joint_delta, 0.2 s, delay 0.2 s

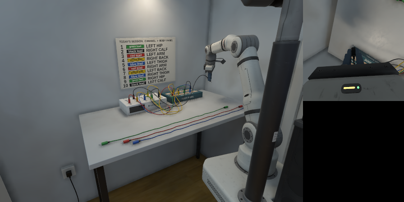R joints 11 25 74 -8 67 -54, 672 -149 174, 22 -17 -96, -67 68 -28, 13. Torso joints 271. Base. Camera -399 573 427, 92 -22 -32, -24 -97 -4

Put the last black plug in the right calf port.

R509522461613447576487 B500500500
